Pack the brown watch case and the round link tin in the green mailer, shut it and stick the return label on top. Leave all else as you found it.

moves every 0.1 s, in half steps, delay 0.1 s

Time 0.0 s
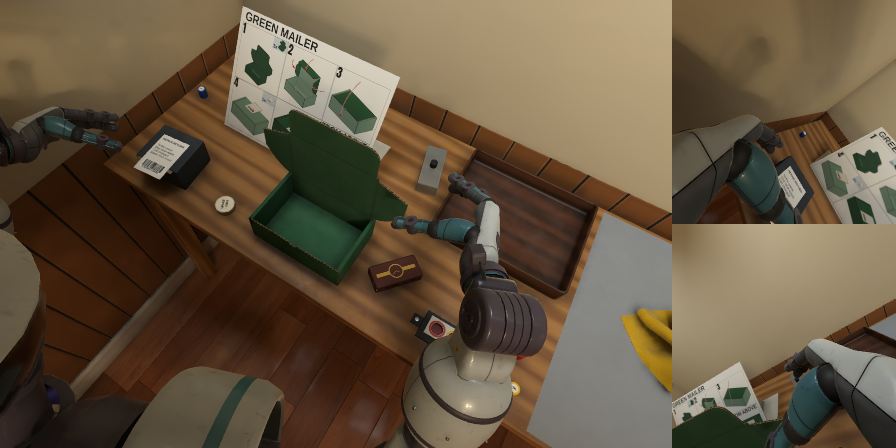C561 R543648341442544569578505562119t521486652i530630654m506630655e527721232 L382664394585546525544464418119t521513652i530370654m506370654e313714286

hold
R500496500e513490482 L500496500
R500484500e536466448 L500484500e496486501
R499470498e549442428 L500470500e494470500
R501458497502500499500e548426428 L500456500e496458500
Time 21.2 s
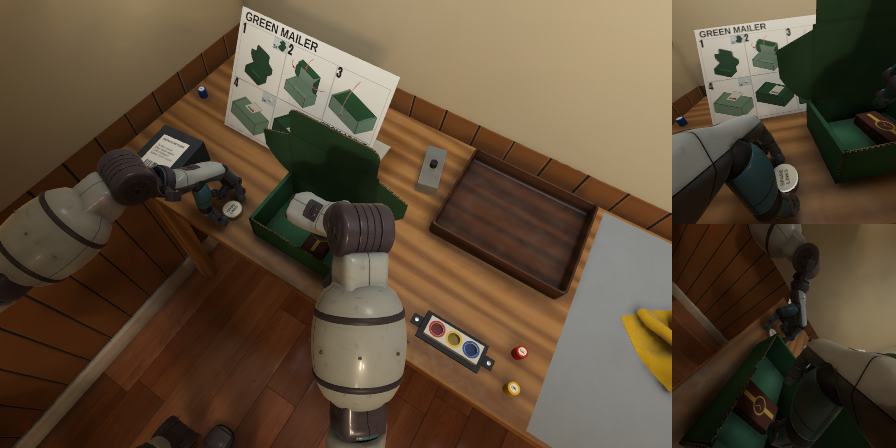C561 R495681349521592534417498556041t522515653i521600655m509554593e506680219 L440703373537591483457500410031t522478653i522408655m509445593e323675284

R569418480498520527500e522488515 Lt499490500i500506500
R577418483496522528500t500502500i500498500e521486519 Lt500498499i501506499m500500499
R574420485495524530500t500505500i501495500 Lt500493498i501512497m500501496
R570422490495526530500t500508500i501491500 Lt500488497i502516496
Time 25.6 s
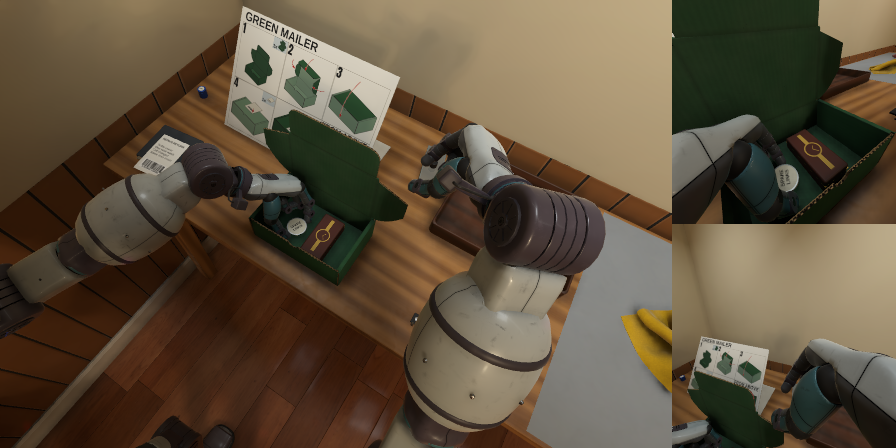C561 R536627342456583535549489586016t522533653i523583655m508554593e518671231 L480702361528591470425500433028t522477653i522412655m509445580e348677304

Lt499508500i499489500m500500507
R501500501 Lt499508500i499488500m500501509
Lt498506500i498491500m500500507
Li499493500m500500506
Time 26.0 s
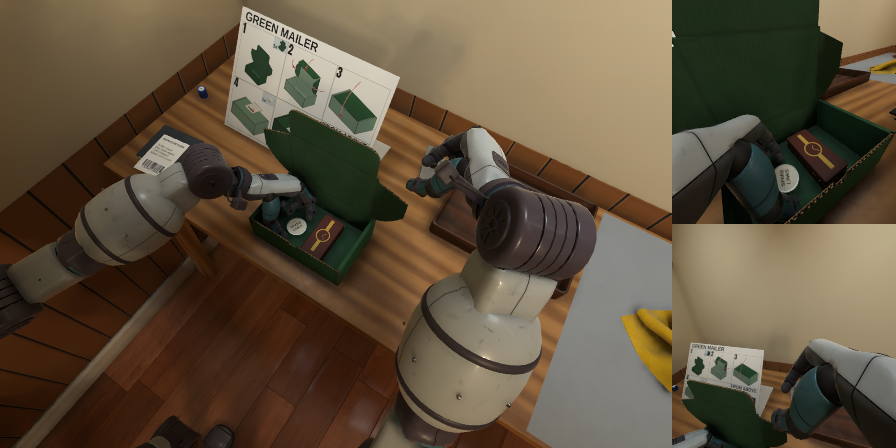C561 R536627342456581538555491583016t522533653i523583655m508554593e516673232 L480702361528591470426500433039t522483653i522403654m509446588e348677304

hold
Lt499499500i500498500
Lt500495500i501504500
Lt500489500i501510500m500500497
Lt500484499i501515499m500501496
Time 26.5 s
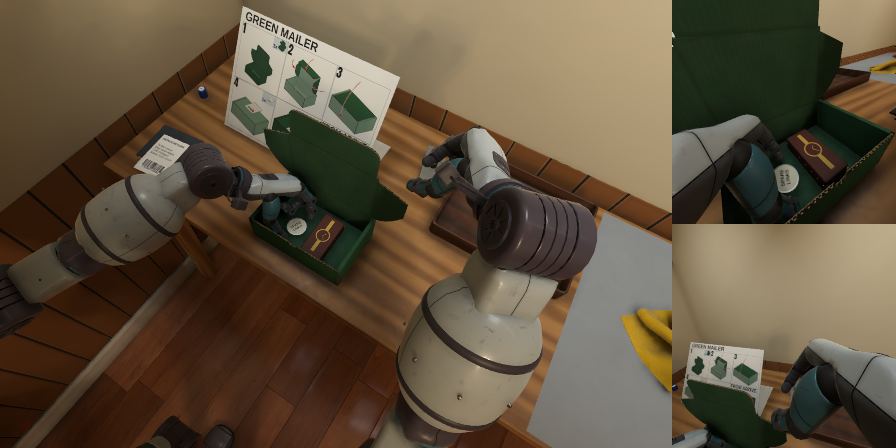C561 R536627342456581538554491583016t522533653i523583655m508554593e516673232 L480702361528591470426500433041t522484653i521400654m509446592e348677304

R484500515496500496500e513492505 L500480497t500488499i501511499
R455500542489502485500e541474511 L496436493t499498500i500501500m500500501
R433498563485502481500e539468530 L492396494t499508500i499492500m500499503
R424502568489502483500 L485386495499500499500t499510500i499490500m500499504
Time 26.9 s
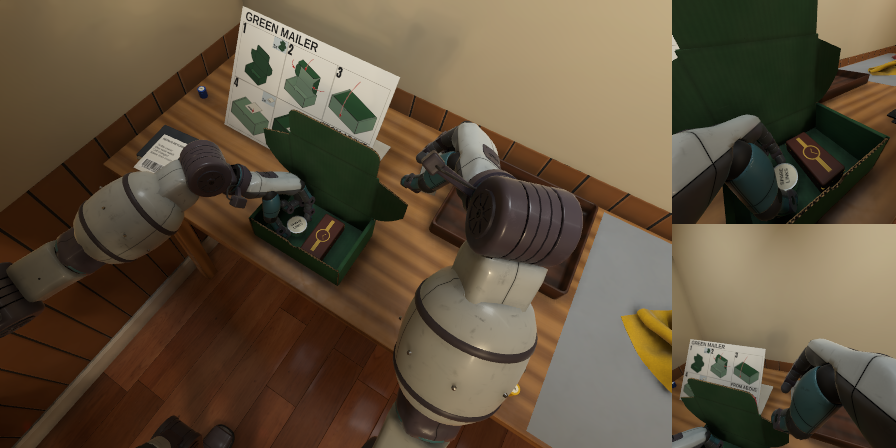C561 R532627345459584535554492583016t522533653i523583655m508554593e519671233 L480697360527591470426500433026t522474653i522410654m509446589e348677305

R423506567493502487500e491484552 L466402507490500493500
R424506565e509478538 L437426526482498484500
R436514557499500496500e509484527 L416448545477496475500
R453532544e490500512 L408460556473494471500
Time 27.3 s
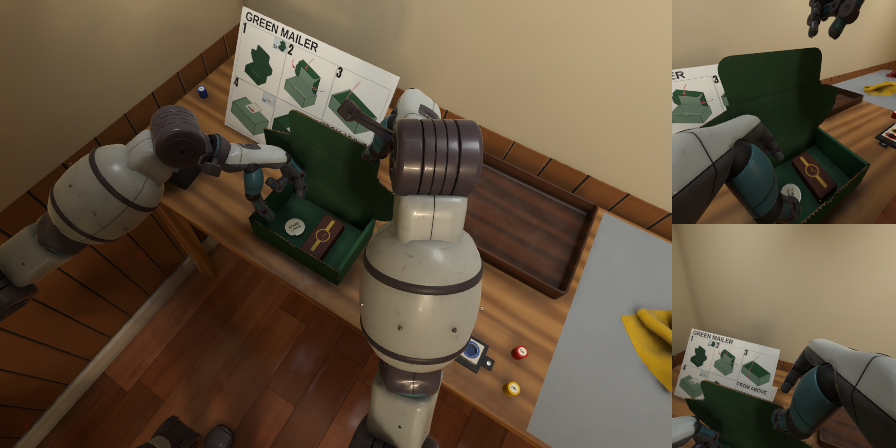C561 R516628359468590530555492583016t522533653i523583655m508554593e521665243 L473676362533588465426501432041t521484653i521400654m509445593e343673310

R466546531 L413470568470492471500t500494500i500503500
R477546522e488514487 L425470581471492472500t500491500i500507500e476492495
R487536515e502506482 L440476591471494472500t501488500i501510500e503496509
R497520506e507502488 L456480602471494472500t500489500i501511500e522496523
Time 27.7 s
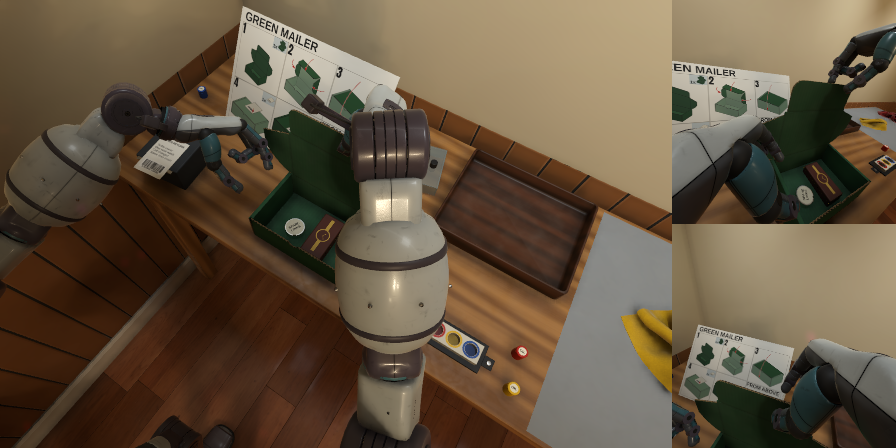C561 R508636367469591529554491584016t522533653i523583655m508554593e519666244 L456668375551571452430503429035t521479653i521403654m509445593e333671307

Rt500504500i501496500 L470482608470494474500t500491500i501510500e538494538
Rt500505500i501494500 L479484610470494474500t500499500i500502500m500500499
Rt500505500i501494500 L489486585478496479500t501503500m499500500
Rt499505500i500494500 L496494542489498491500t500500501i500501500
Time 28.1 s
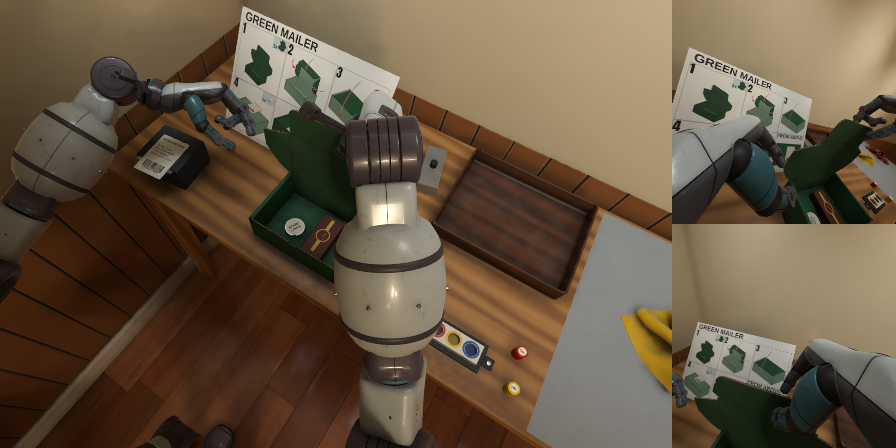C561 R508638367469590530554491583011t522536653i524580655m508554593e520666242 L449663396565548441433501426019t521469653i523414654m509445593e340670314

Rt499504500i500494500 Lt500497500
Rt500505500i501494500 L500500497500498500500i500503501
Rt500505500i501494500 Lt500497499i500501500
Rt500505500i501494500 Lt501490498i501507498m501500497
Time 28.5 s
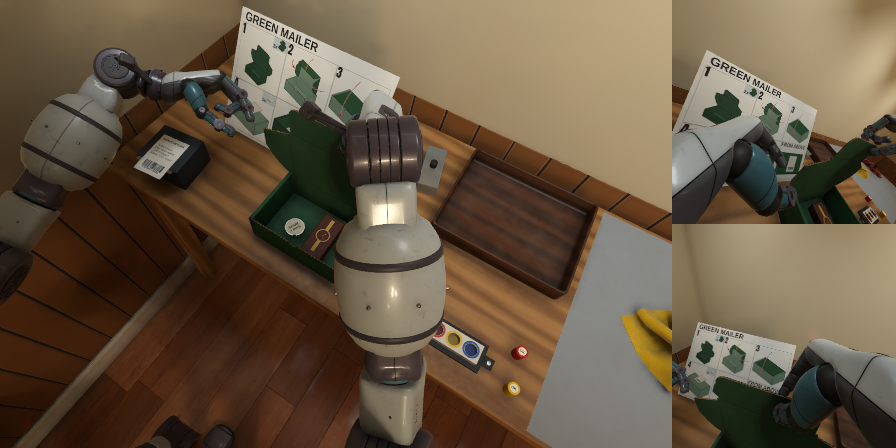C561 R508638367469590530554491583002t521541653i524572655m508554593e520666242 L448661402568542440434500425018t522468653i523415655m508445593e343669317

Rt500505500i501494500 Lt500501500i500501500m501500500
Rt500505500 Lt500497499i501505499m500500499
Rt500501499i500498499 Lt500492498i501510498m500500497
Rt501507497i501492497m500500498 Lt500503501i500498501m500500501
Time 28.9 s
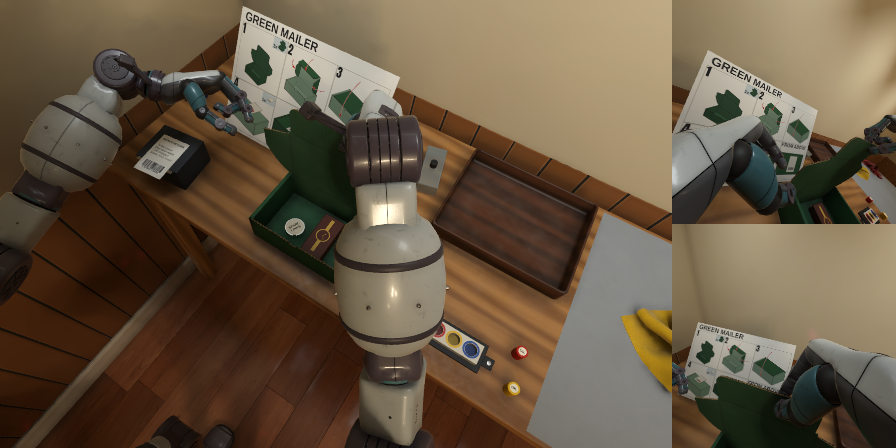C561 R508638367469590530554491583000t521546654i525567656m508554593e520666242 L448662402568542440434500425013t522465652i523418654m509445592e343669317

Rt501513495i502485494m500499496 Li499494502m500500502
Rt502518494i503482493
Rt502517494m500500496
Rm500500496
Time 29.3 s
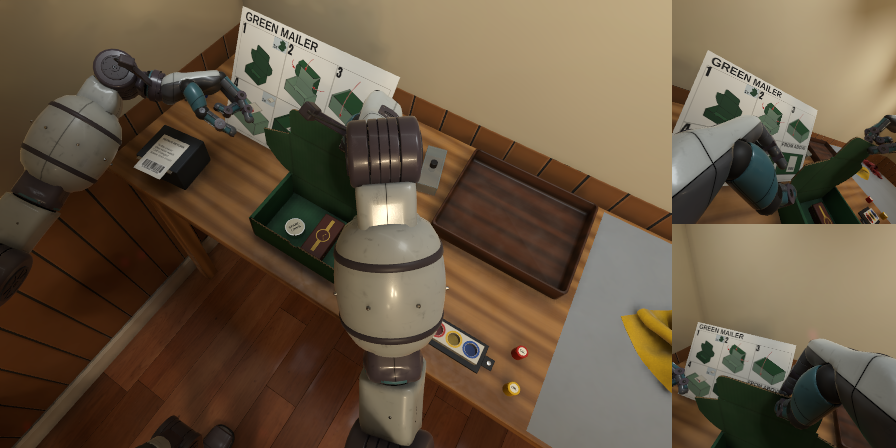C561 R508639367469590530554491583000t521547653i525565655m508554590e520667242 L448662402568542440434500425015t522467653i523417655m509445592e343669317

Rm500500496
Rm500500496
R497500497501500499500
R493502490506500497500m500500496
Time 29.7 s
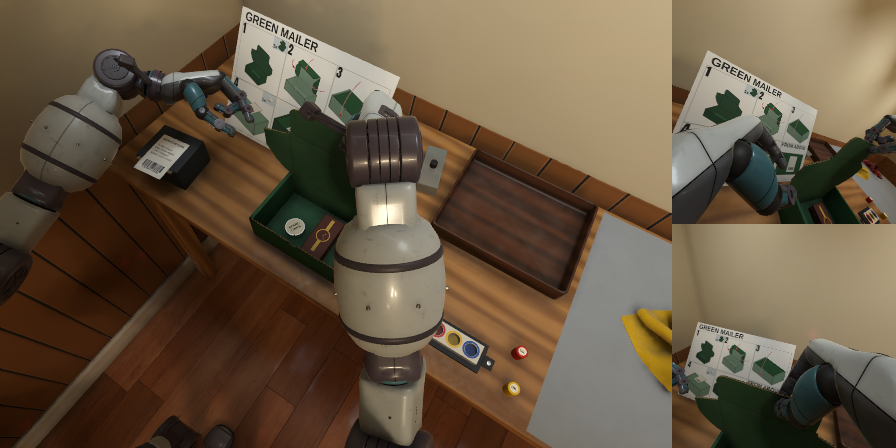C561 R508639367469590530554491583000t522547653i525565655m508554585e520667242 L448662402568542440434500425016t522468653i523417655m509445592e343669317

R492506486510500493500
R492508486517500489500m500500497
R492512486523500484500m500501498
R492516486529500481500
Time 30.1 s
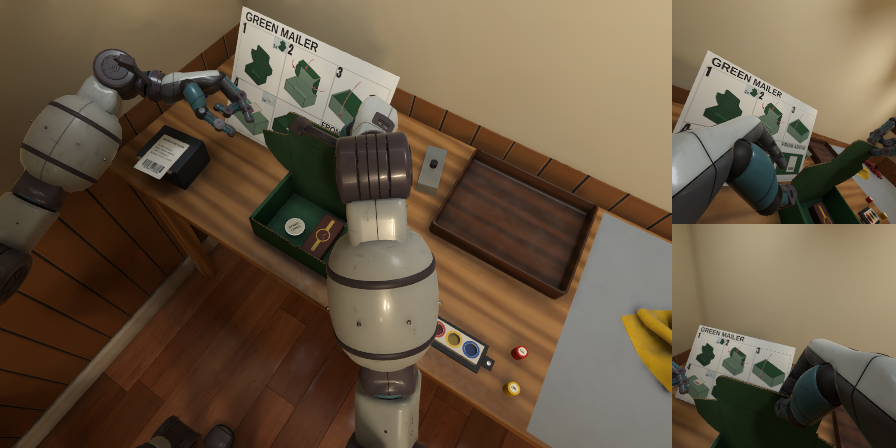C561 R506639365473589537554482582000t522548653i525565655m508554581e519669237 L448662402568542440434500425016t522468653i523417655m509445592e343669317

R492522486532500478500m500502498
R493528487532500478500
R493536490532500478500
R495542491533500477500
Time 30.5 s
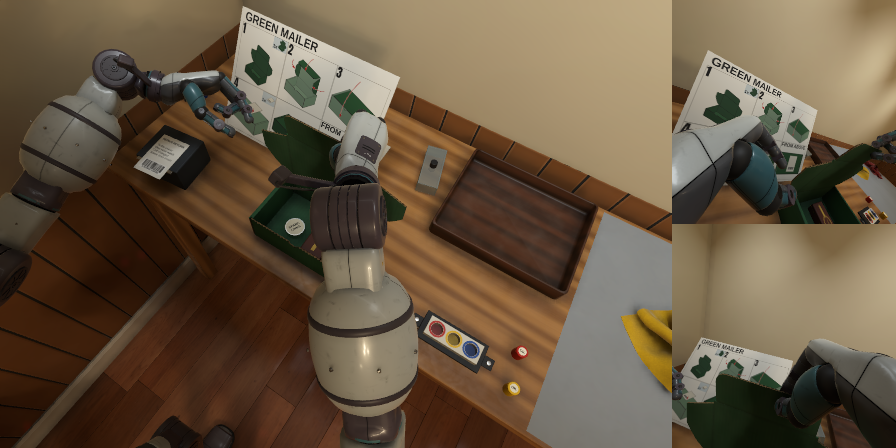C561 R505640363486582556550457576000t523550652i525567655m508556579e514676222 L448662401568542440434500425016t522468653i523417655m509445592e343669317

R497546494533502477500
R497550497533502477500
R499550499532502478500
R499546499532500478500
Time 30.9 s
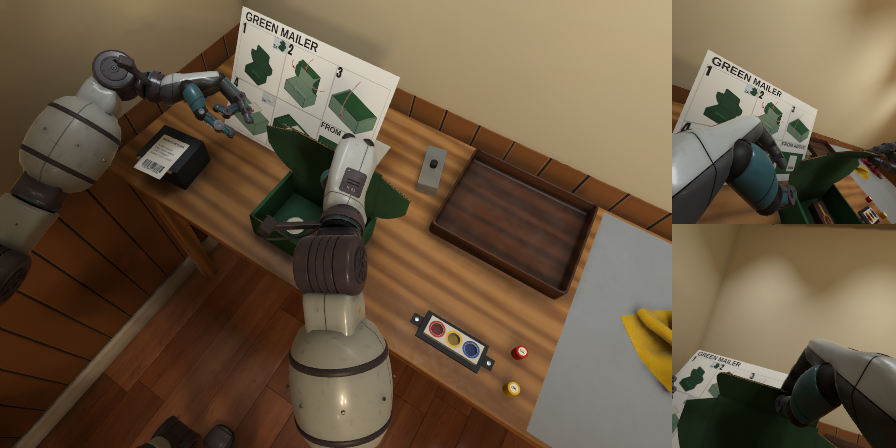C561 R504644361498567574541433562000t524552651i524570656m508556578e504683205 L448662401568542440434500425016t522468653i523417655m509445592e343669317

R500544497530500480500t500506498i502489497
R499552493527500483500t501501500i500501500
R496556493520502487500
R497552494t501501499
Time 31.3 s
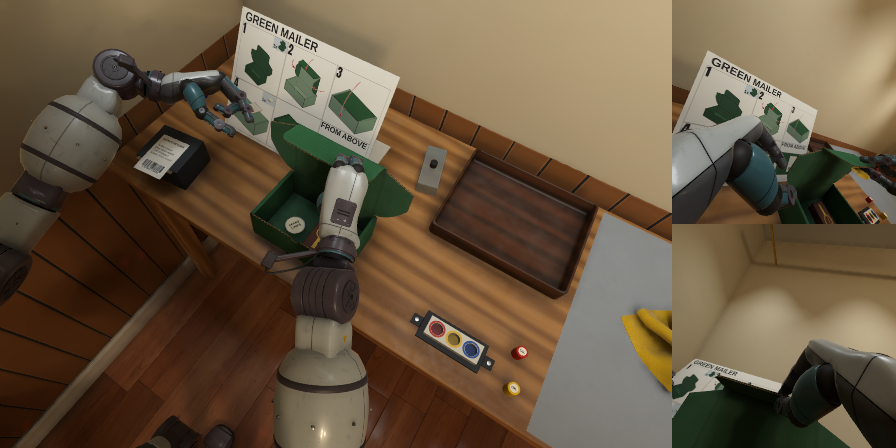C561 R503652361506549587530416545000t523550652i524571656m508556578e488687195 L448662401568542440434500425016t522468653i523417655m509445592e343669317

R500544497496500501500t501500499i500498499
R501540499484500509500i500497499
R501532499483500511500t501497499i500499498m500500501e537494493
R500520500488500508500t500492500i500501497m500500502
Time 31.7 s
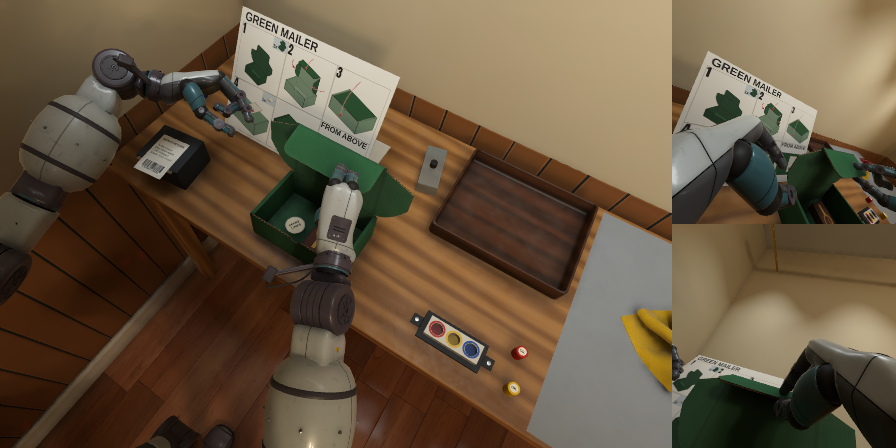C561 R502660359506549587530416545001t523546652i523579657m508556578e483688192 L448661401568542440434500425016t522468653i523417655m509445592e343669317

Rt499486500i499501496m500499505
R501506501t498485500i499499495m500498510
Rt499493501m500499505
Rt500501501i500497498m500498506
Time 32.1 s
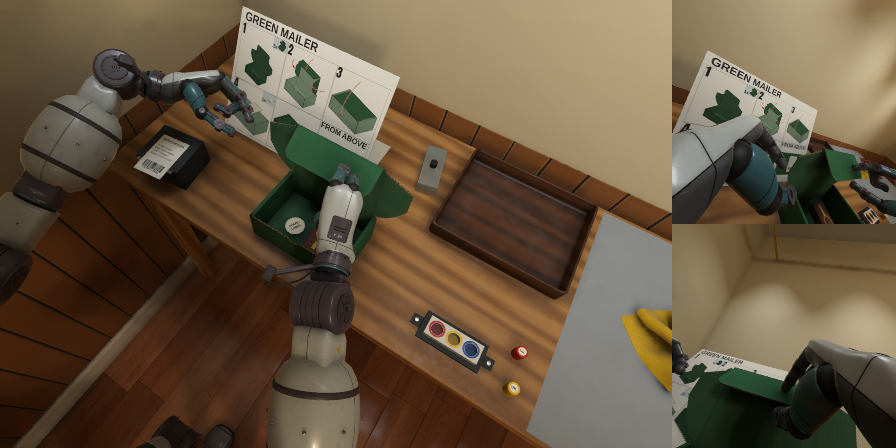C561 R502662359505552585532419548016t522533652i523584654m508555584e486688191 L448662401568542440434500425016t522468653i523417655m509445592e343669317

Rt500504501i500496500m500499504
Rm500499504
Ri500495501m500501503
Rt500501500
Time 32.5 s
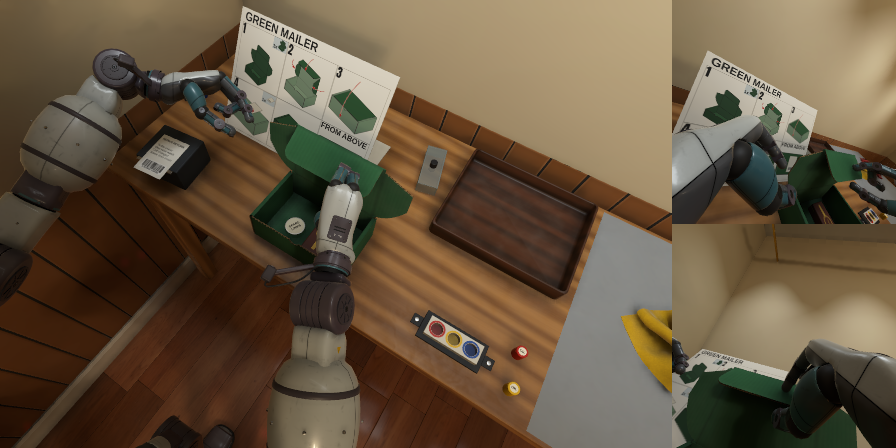C561 R502662359505553585532419549014t522534653i523584653m509553590e486688191 L448661401568542440434500425016t522468653i523417655m509445592e343669317

Ri500494501m500501502
Ri500494500
hold
Ri500494499
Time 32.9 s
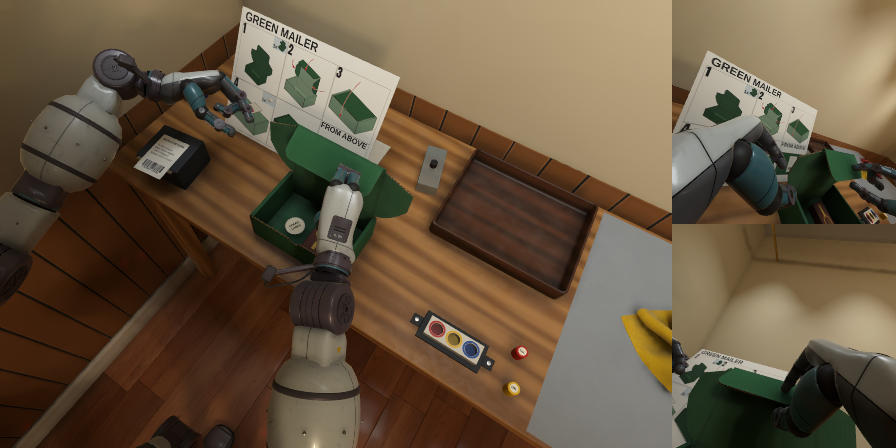C561 R502662359505553585532419549014t522534653i523583655m509554593e486688191 L448662401568542440434500425016t522468653i523417655m509445592e343669317

hold
hold
hold
Ri500496499
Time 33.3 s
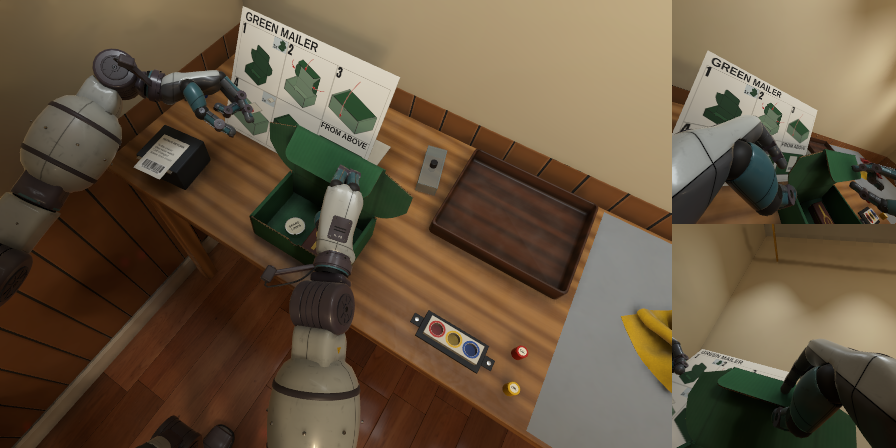C561 R502662359505552585532419548013t522534653i523581655m509554593e486688191 L448662401568542440434500425016t522468653i523417655m509445592e343669317

R498500486t500498500i500499499
R491486459t500494500i499504499
R491478435496502501500t500494500i499507499
R498476425493502504500i499507500
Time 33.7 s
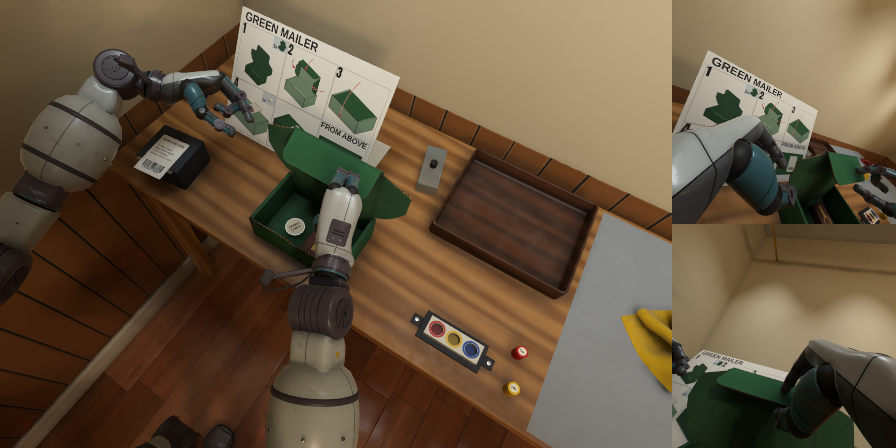C561 R501660355505553585532419549015t522532654i523582654m509554593e486687188 L448662402568542440434500425016t522468653i523417655m509445592e343669317

R518484431487502509500i499504500
R544496451478502518500i499502500
R562502470471502522500t500499500
R569500482471500525500
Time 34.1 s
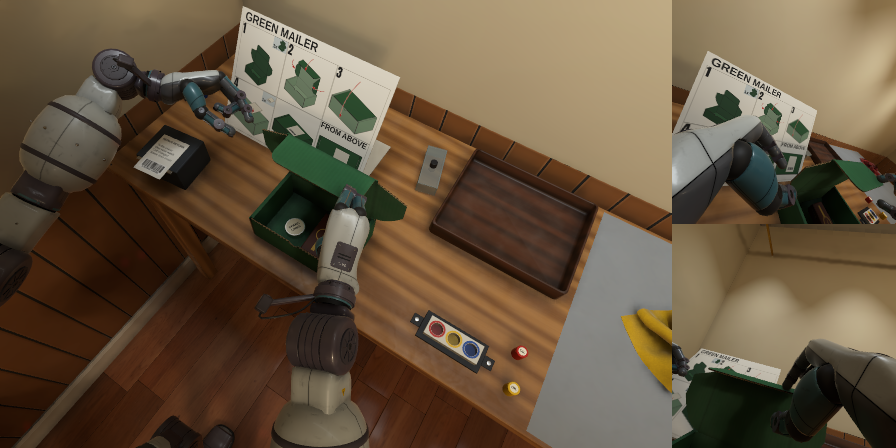C561 R505657341502561580538426555023t522528653i522589654m509554593e494684176 L448661401568542440434500425016t522468653i523417655m509445592e343669317

R567492489472498526500t500501500i500501500e630448510
R562486496472496526500t500506499i500497500m500500499e628442520
R561482503474494527500t501509498i501494499m500500497
R559484508476494530500t500501500i500501500m500501500
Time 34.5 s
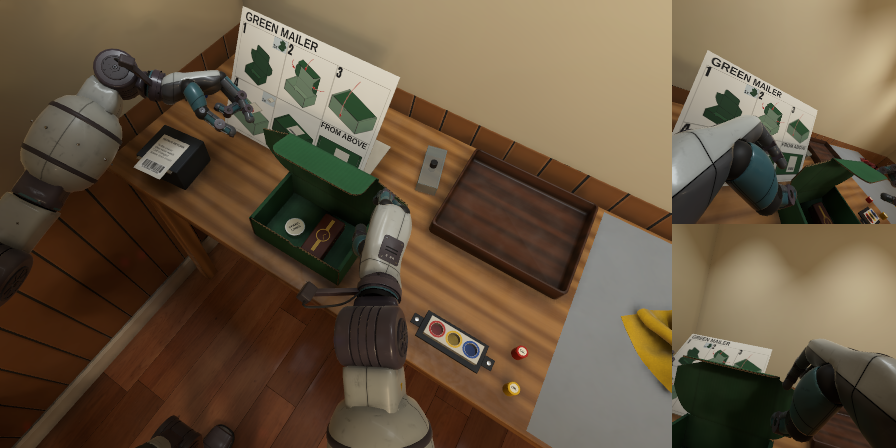C561 R518656338489574566550446568022t522530653i522589654m509554593e519674178 L448661402568542440434500425016t522468653i523417655m509445592e343669317

R559486510479492530500t500500501i500499501m500500501
R556486513482492531500i500499501 L500500500
R553490516485490533500i500496500
R549498514489490535500t500504499i500496499
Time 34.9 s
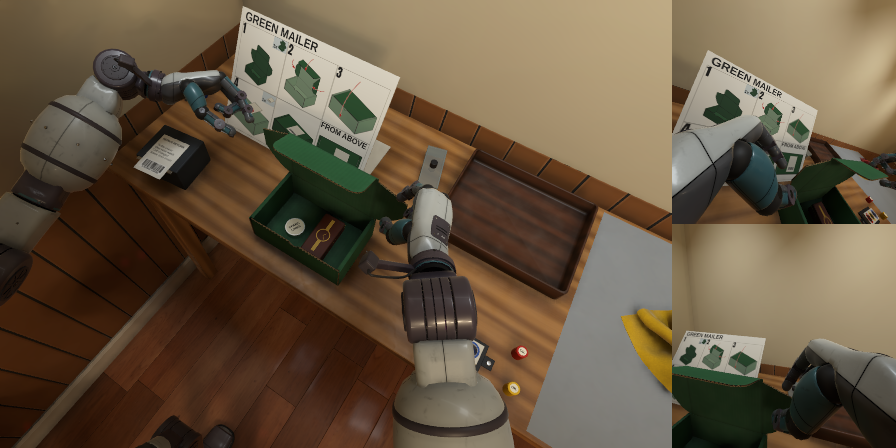C561 R530654340469579553555469577018t522533653i522587655m509554593e539662184 L448662402568542440434500425016t522468653i523417655m509445592e343669317

R546506514492488535500t500510498i501491498m500500497
R542512513495488535500t499500500i500501500m500500501
R538520511500488535500t500502500i500498500m500500499
R534530510503488535500t500494501i500503501m500500502
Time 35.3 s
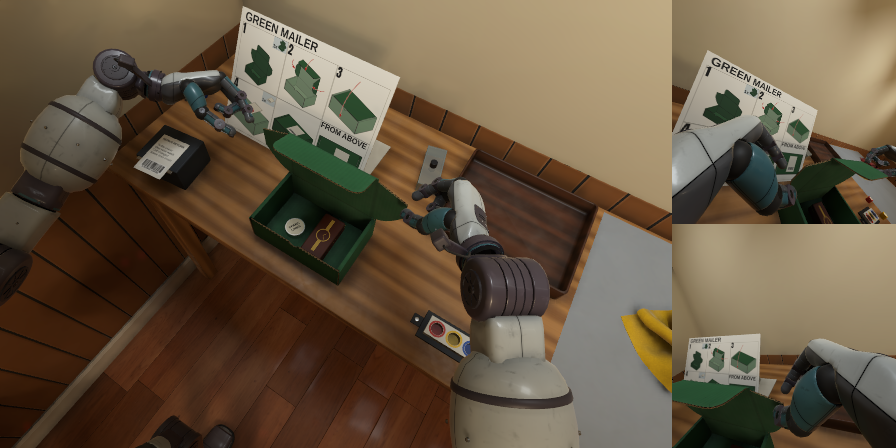C561 R538654343446572544554489583008t522539652i523581654m509554591e548654187 L448662401568542440434500425016t522468653i523417655m509445592e343669317

R529538508507486534500 L518508499
R524544505509486533500 L551520499
R508548509509488530500 L571524491
R489540518509490524500 L569514480
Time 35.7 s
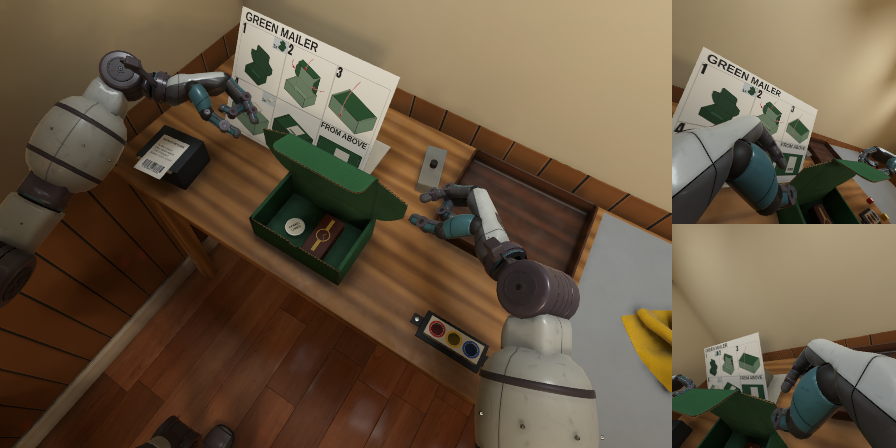C561 R543661344426554540547498588015t522533653i523584655m509554593e547655189 L453663401568542440434500425016t522468653i523417655m509445592e346670317

R468526527507494516500 L553502472
R454512530504498507500 L542500469
R460502524 L529500475
R480500513 L515502489
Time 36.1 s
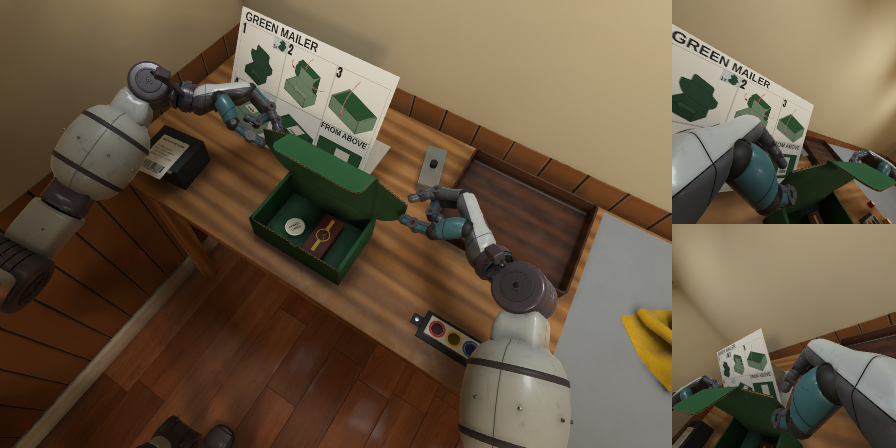C561 R538666349418542539543500590016t521533653i523584655m509554593e541662195 L465665397568542440434500425016t522468653i523417655m509445592e352672316

hold
L503500500
hold
Rt500505500i500498500 Lt499495500i500504500
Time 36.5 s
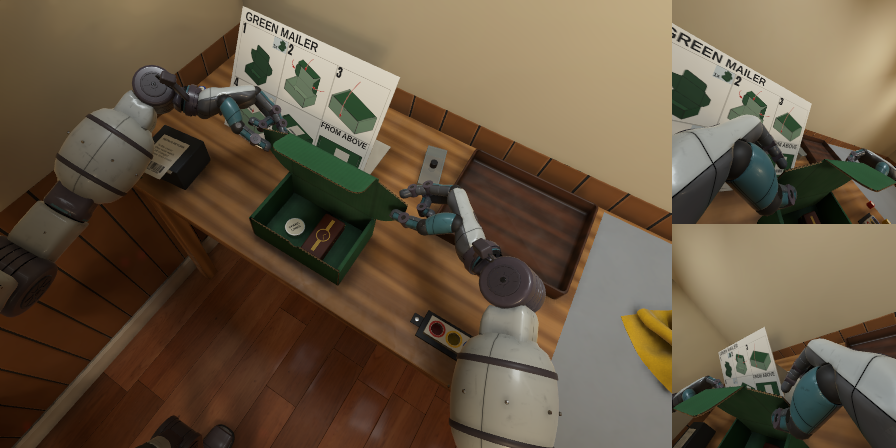C561 R535666350418542539543500590016t521533653i523584655m509554593e540662197 L467665395568542440434500425016t522468653i523417655m509445592e353673315

R499500499t500506500i500496500 Lt500494500i501506500
Rt500506500 Lt500494500i501506500
Rt500505500i500496500 Lt500495500i501506500
Rt500504500i500496500 Lt500496500i500506500
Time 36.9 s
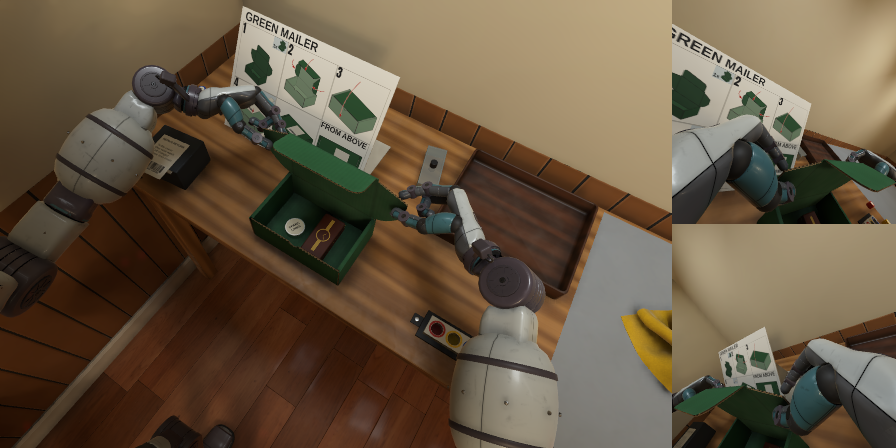C561 R535666350418542539543500590009t522538653i523581655m509554593e540662196 L467665395568542440434500425008t522462653i524422655m509445592e353673315

Rt499504500i500496500 Lt500496500i501506500
Rt500504500i501496500 Lt500495500i501506500
Rt500505500i501496500 Lt500495500i501506500
Rt500505500i500496500 Lt500495500i501506500
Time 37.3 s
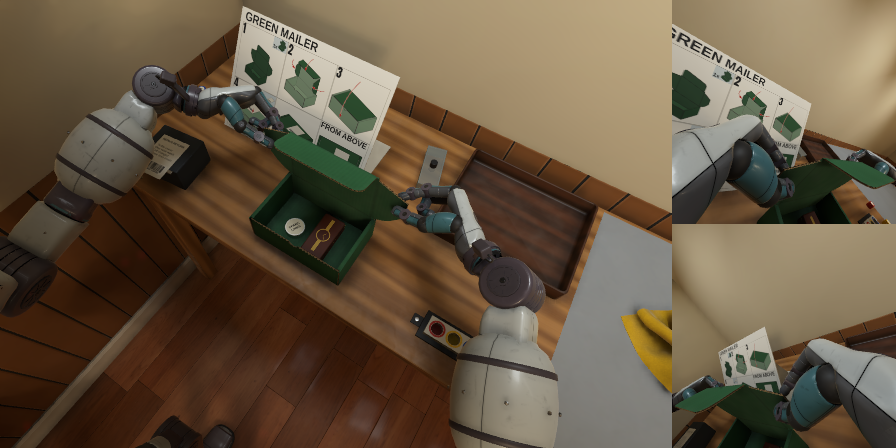C561 R535666350418542539543500590001t521543653i524576655m509554593e540662196 L467665395568542440434500425000t522457653i525429655m509445592e353673315

Rt500505500i500496500 Lt500495500i500505500
Rt500505500i500496500 Lt500496498i500505498
Rt500500499i501496500 Lt501488495i502513495m500500497
Ri501495500 Lt502480492i504521491m500501496
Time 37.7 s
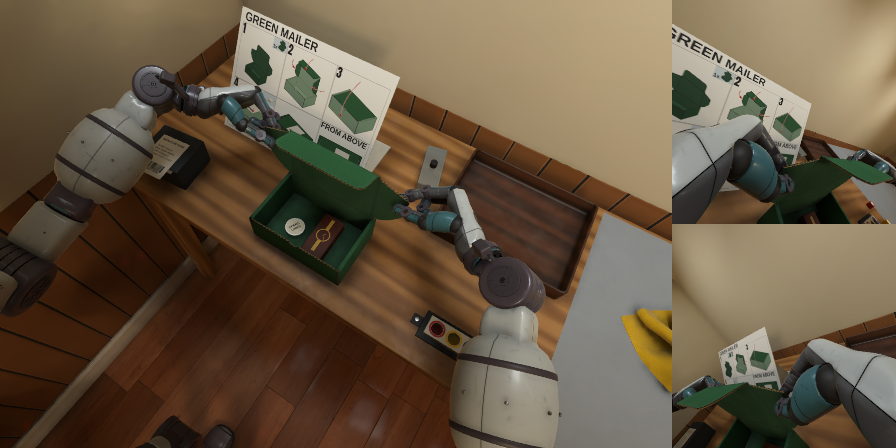C561 R535666350418542539543500590000t521548654i524571655m509554593e540662196 L467665395568542440434500425000t522454654i525433656m509445592e353673315

Rt500507498i500496498m500500499 Lt502477491i504523490m500500496
Rt501517495i501489495m500500497 Lm500500496
Rt502526491i503482492m500499496 Lm500500496
Rt503524491i504479491m500500496 Lm500500496e487492507
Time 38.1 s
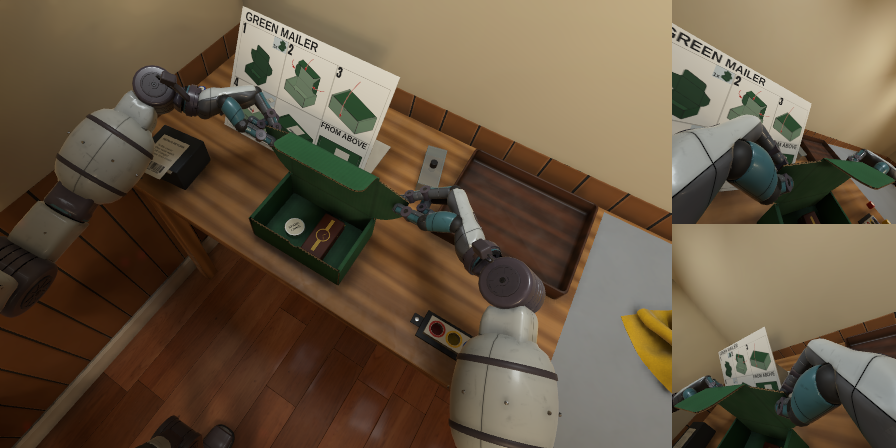C561 R535666350418542539543500590000t521550653i525569654m509554592e540662196 L467665395568542440434500425000t522452652i527435655m509445588e353673315

Rm500500496 Lm500500496e463478521
Rt503521491m500500496 Le444466531
Rm500500496 Lt502479492m500500496e439462535
Ri503478491m500500496 Le442458535
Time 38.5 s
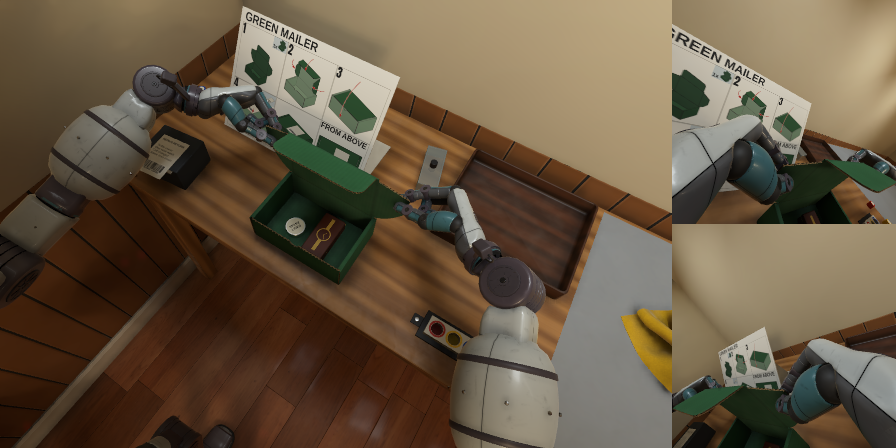C561 R535666350418542539543500590000t522552653i525569655m509554586e540662196 L467665395568542440434500425000t522452652i528435655m509445583e346669319

Le446456536
Rt503521492m500500496 L499498501m500499498e449452537
Le454452535
L499498501e459450535
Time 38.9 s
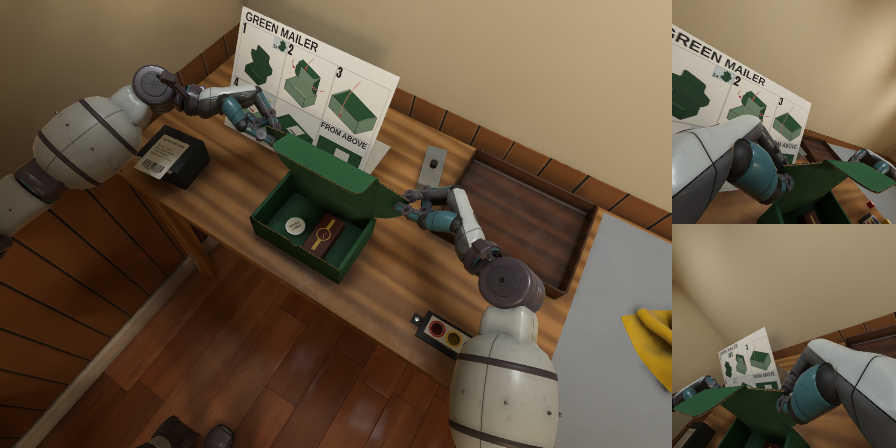C561 R535666350418542539543500590000t521552653i524569654m509554582e540662196 L467665395568542440434500425000t523452652i528435655m509445579e335660326

Rm500501498 Le462450536
Le466450534
Le471450533
Le475450532
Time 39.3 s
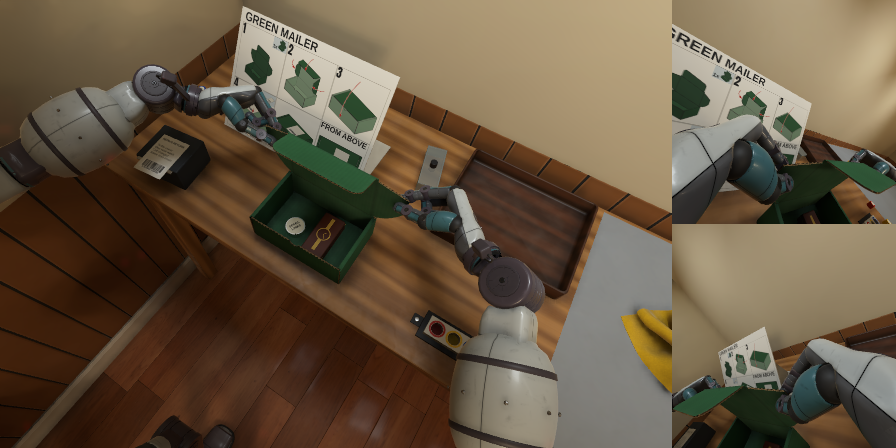C561 R535666350418542539543500590000t521552653i525569654m509555579e540662196 L467665395568542440434500425000t523452652i528435655m509444578e325647335

Le476450530
Le481452529
Le483454529
R499500501 L501500501
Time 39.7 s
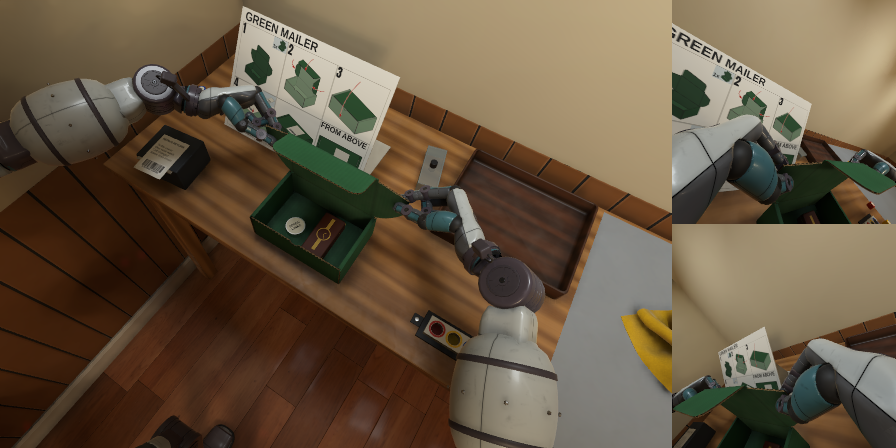C561 R535666350418542539543500590000t521552653i525569654m509555579e540662196 L467666395568542440434499425000t523452652i528435655m509444578e322640339

hold
hold
L500498500t503479492
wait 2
Le507518490
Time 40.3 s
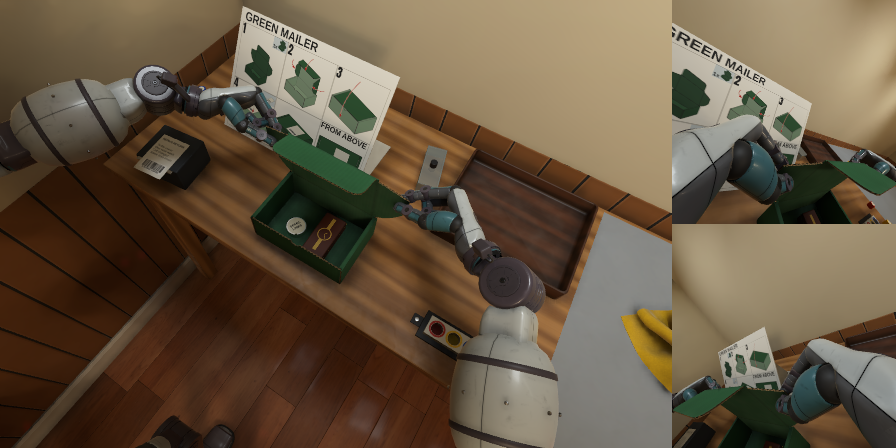C561 R535666350418542539543500590000t521552653i525569654m509555579e540662196 L468666395568542440434500425000t523452652i528435655m509444578e322640339

Le516538476
Le525552468
L501500499e531554466
Le535554464
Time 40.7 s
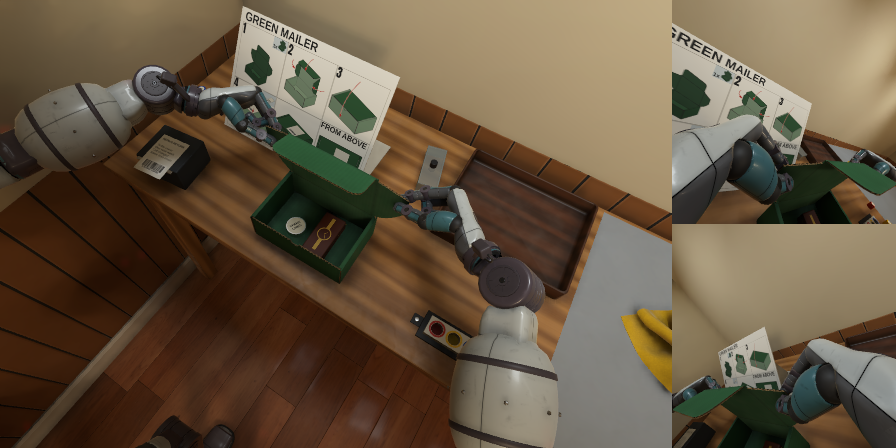C561 R535666350418542539543500590000t521552653i525569654m509555579e540662196 L467665395568542440434500425000t523452652i528435655m509444578e325647335

Le539554463
Le544552462
Le547552462
Le545544466
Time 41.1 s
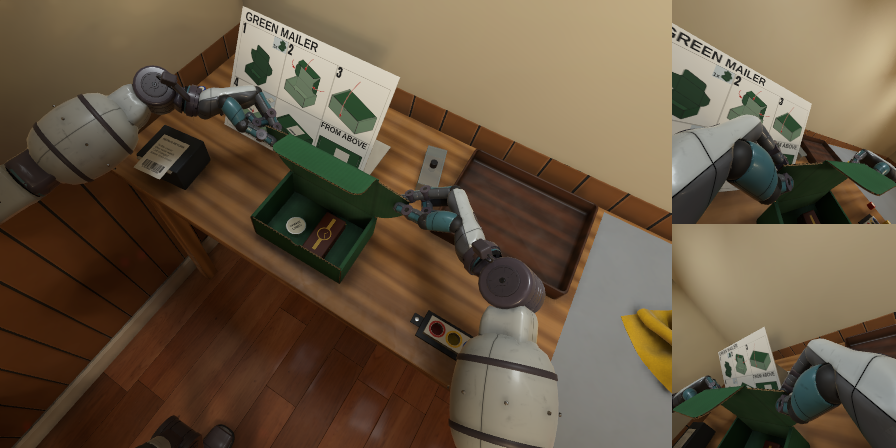C561 R535666350418542539543500590000t521552653i525569654m509555579e540662196 L468665395568542440434500425000t523452652i528435655m509444578e333658328

hold
Lt504479492
hold
hold
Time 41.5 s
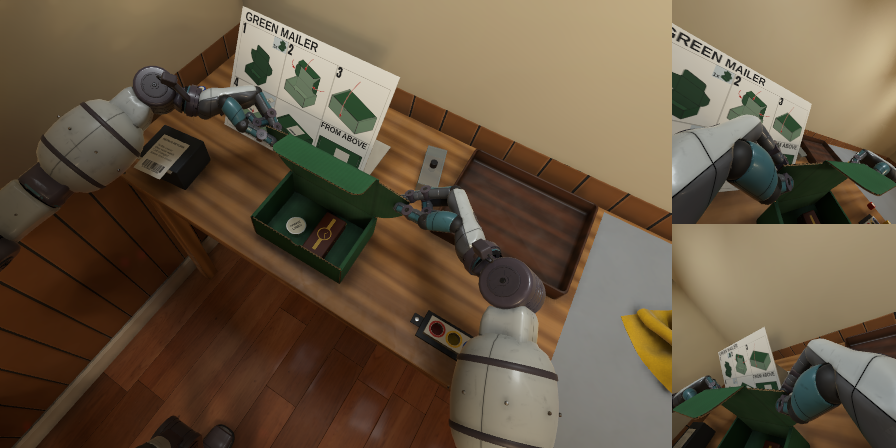C561 R535666350418542539543500590000t521552653i525569654m509555579e540662196 L468665395568542440434500425000t523452652i528435655m509444578e338663323

hold
R493502490500516500500 L492500488500484500500
R488502481500532500500 L482502478500466500500e448518442
R482502475500538500500 L478500474500460500500e444522429
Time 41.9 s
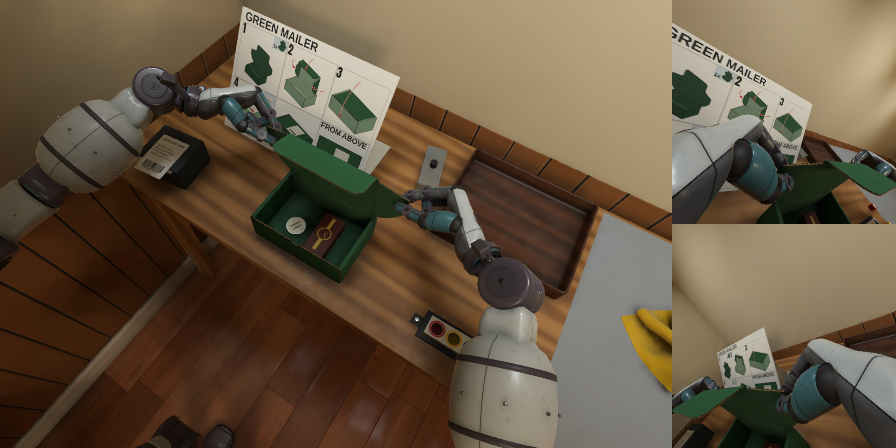C561 R535666350420542542547500588000t522552653i525569654m509555579e539662194 L467666395571542443437500422000t523452652i528435655m509444578e336664322

R482502478500540500500 L484498477500460500500e458522432
R486502485500540500500e423550465 L489498483500458500500e473524430
R485502487501540501500 L491502481501458499500e494536418
R482502487501542501500 L492500477501460499500e522552403
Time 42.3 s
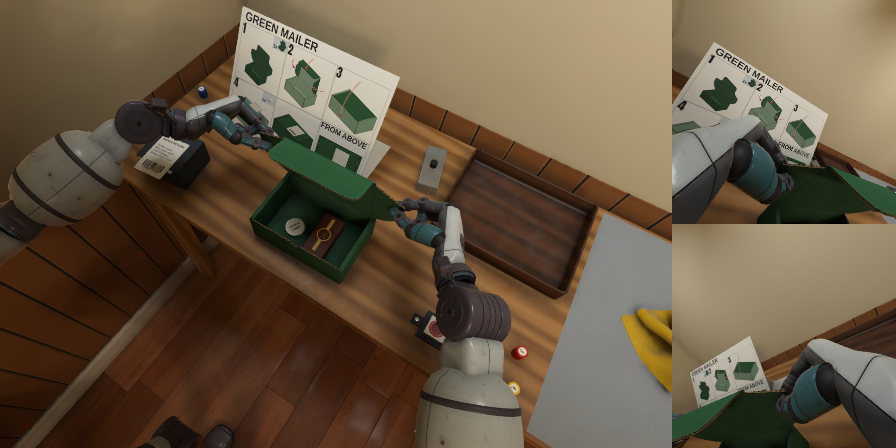C561 R532667347435543563569500572000t521552653i525569654m509555579e530668183 L465665391584542466463499407000t523451652i528435655m509444578e327668307

R478502485500542500500 L492498474500460500500e552562389
R476502486500542500500 L495498472500460500500t506481492i502523489e578566378
R476500489500542500500 L501500472501460501500
R473506492500542500500t506520492m500501500e342542536 L504504472501460501500e605554372
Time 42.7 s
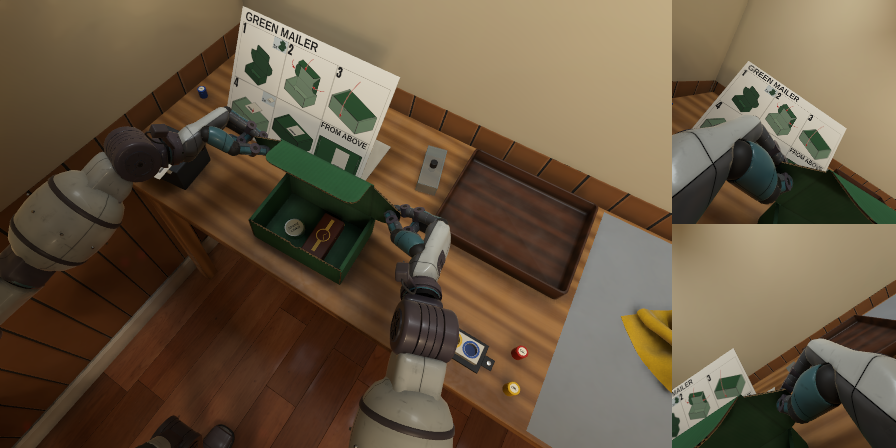C561 R529666344455542579587500549000t520553652i525569655m509555579e500683184 L463665387591542491491500400000t522450652i526434655m509444578e336680285

R472502496500542500500e367524531 L507502472500458500500t508481493i504522490e594538387
R466502499500542500500e379514531 L511502468500458500500e584524399
R466502502500538500500e386508533 L515500469500462500500e579516412
R476502503499524499500e424504524 L513502479500476500500e557508444
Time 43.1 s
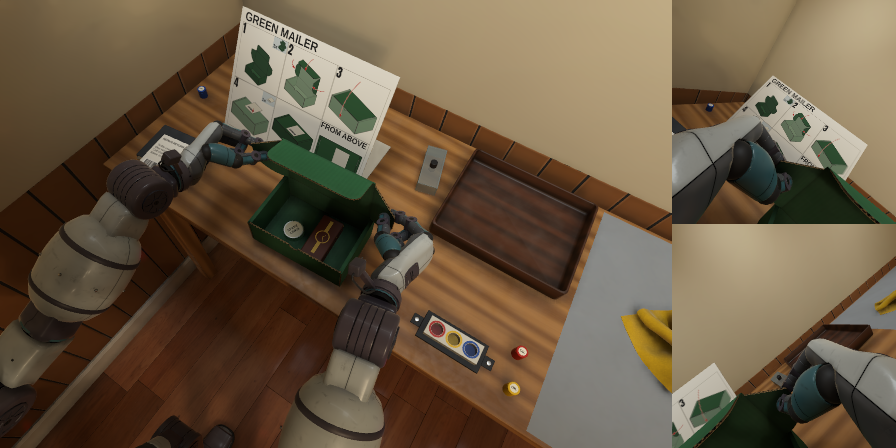C561 R526667343480542589598500522000t521554652i525570655m509556579e471689190 L462665383589542518520500402000t522449651i527433655m509444578e354688262

R489502505e468500513 Lt506483494i502525489
Re494500505
L507502499
Li504523490
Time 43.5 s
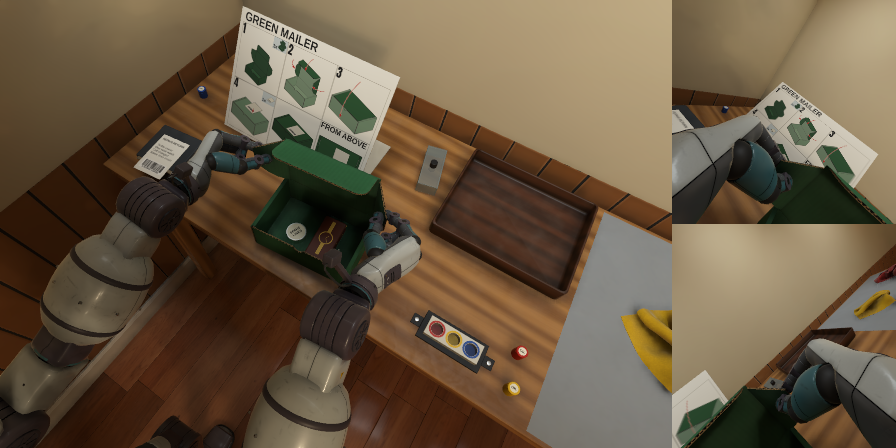C561 R523667343490542590599500511000t522553652i525570655m509556579e462690193 L463665381587541528531500405000t522450652i525433655m509444578e360689255

hold
hold
Li503525489
Le493498510
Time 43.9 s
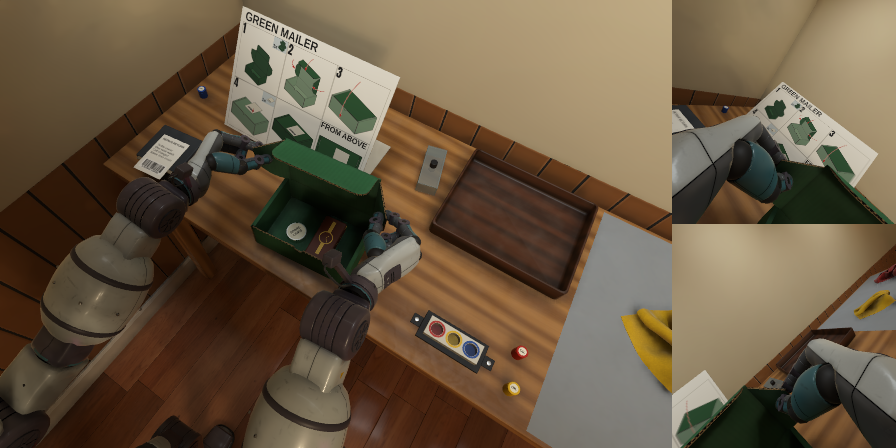C561 R523667343490542590599500511000t522553652i525570655m509556579e462690193 L463665381587541528531500405000t523449652i527433655m509444578e360689255

Le469496529
Li504524490e450492544
Le443488550
L506500500e443484553
